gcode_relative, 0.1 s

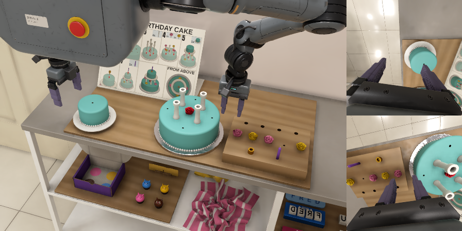R 320 -344 174, 0 0 -100, 2 100 0, 43. L 228 214 185, -1 -5 -100, 98 -22 0, 94. Base. Camera -750 -444 1054, 73 21 -65, 28 -96 1

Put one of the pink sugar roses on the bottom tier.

T1 G91 G1 X1.3 Y-8.4 Z-15.2
